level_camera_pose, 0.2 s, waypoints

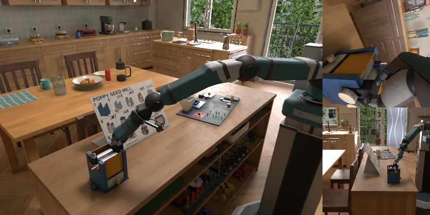R -170 515 769, -36 85 39, -73 1 -68, 9, tips 15 31 125, 15 64 125, 7 45 62. Base. Camera 1474, 0 42 91, 100 -1 0
R457629442464585539427501432009t500500500i500500500m500500500 B500500500

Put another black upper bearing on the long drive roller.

R457631442464585539427501432000t502510497i502491497
